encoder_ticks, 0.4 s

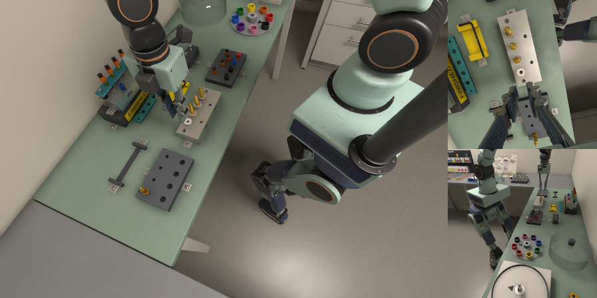R joints -11 30 50 111 -29 52 -38, 308 346 980, 0 0 -100, -91 -41 0, 20. Torso joints 376. Camera -26 465 1430, 35 -27 -90, -68 -73 -5
1918,2387,2614,3316,1716,2638,1611,20,376

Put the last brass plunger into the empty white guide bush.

1739,2470,2579,3178,1688,2701,1720,20,376
